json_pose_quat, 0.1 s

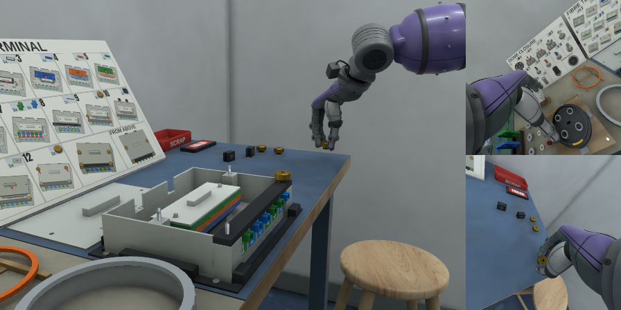R 339 -456 49, 0 -1 -100, 74 -67 1, 16, tips 15 30 124, 24 60 126, 6 62 125, -10 42 57. L 411 353 255, 0 0 -100, -100 0 0, 96, tips 15 12 123, 21 -106 124, 4 -106 125, -13 -107 122. Base. Camera 156 400 245, 41 -88 -25, -91 -42 -1
{"right": {"position": [0.339, -0.456, 0.049], "rotation": [0.006, 0.915, 0.404, -0.002], "gripper": 0.016, "thumb": [0.015, 0.030, 0.124], "index": [0.024, 0.060, 0.126], "middle": [0.006, 0.062, 0.125], "ring": [-0.010, 0.042, 0.057]}, "left": {"position": [0.411, 0.353, 0.255], "rotation": [0.000, -0.707, 0.707, 0.000], "gripper": 0.096, "thumb": [0.015, 0.012, 0.123], "index": [0.021, -0.106, 0.124], "middle": [0.004, -0.106, 0.125], "ring": [-0.013, -0.107, 0.122]}, "base": [0.000, 0.000, 0.000]}

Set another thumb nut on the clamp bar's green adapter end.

{"right": {"position": [0.339, -0.432, 0.055], "rotation": [0.000, 0.876, 0.483, -0.001], "gripper": 0.001, "thumb": [0.016, 0.038, 0.122], "index": [0.023, 0.055, 0.124], "middle": [0.006, 0.059, 0.124], "ring": [-0.010, 0.043, 0.056]}}
